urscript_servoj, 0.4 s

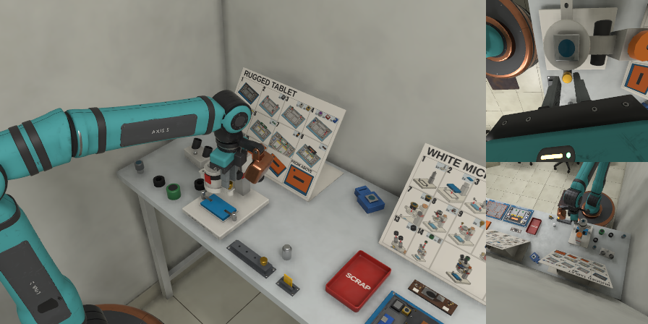R joints 5 -10 113 5 78 66, 551 -22 168, -1 7 -100, 95 31 1, 25. Base. Camera 28 -745 934, 49 61 -62, 77 -64 -3
servoj([0.0897, -0.1727, 1.9709, 0.0807, 1.3539, 1.1511])
rq_move(198)
set_base([0.000, 0.000, 0.0000])

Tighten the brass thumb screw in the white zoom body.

servoj([0.0891, -0.1716, 1.9629, 0.0777, 1.3608, 0.1486])
